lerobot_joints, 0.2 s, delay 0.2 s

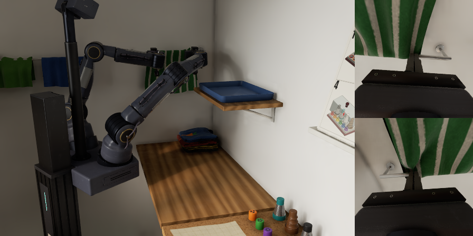R joints 8 43 36 53 46 38 96, 706 -35 576, 55 83 9, -83 55 1, 1. L joints -64 40 -27 76 -92 98 -81, 513 91 576, 54 83 9, -84 54 0, 0. Torso joints 587. Base. Camera -755 -1337 729, 69 67 -27, 69 -72 -1
{"right_j1.pos": 8.0, "right_j2.pos": 42.8, "right_j3.pos": 36.1, "right_j4.pos": 52.7, "right_j5.pos": 46.2, "right_j6.pos": 37.6, "right_j7.pos": 95.5, "right_grip.pos": 1, "left_j1.pos": -64.4, "left_j2.pos": 40.1, "left_j3.pos": -27.4, "left_j4.pos": 76.2, "left_j5.pos": -91.9, "left_j6.pos": 97.8, "left_j7.pos": -81.0, "left_grip.pos": 0, "t1.pos": 586.5, "forward.pos": 0.0, "left.pos": 0.0, "turn_left.pos": 0.0}

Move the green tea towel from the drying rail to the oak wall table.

{"right_j1.pos": 7.5, "right_j2.pos": 43.1, "right_j3.pos": 36.0, "right_j4.pos": 52.3, "right_j5.pos": 46.0, "right_j6.pos": 37.7, "right_j7.pos": 95.7, "right_grip.pos": 0, "left_j1.pos": -64.4, "left_j2.pos": 41.8, "left_j3.pos": -27.2, "left_j4.pos": 73.9, "left_j5.pos": -91.0, "left_j6.pos": 98.7, "left_j7.pos": -82.1, "left_grip.pos": 18, "t1.pos": 586.6, "forward.pos": 0.0, "left.pos": 0.0, "turn_left.pos": 0.0}
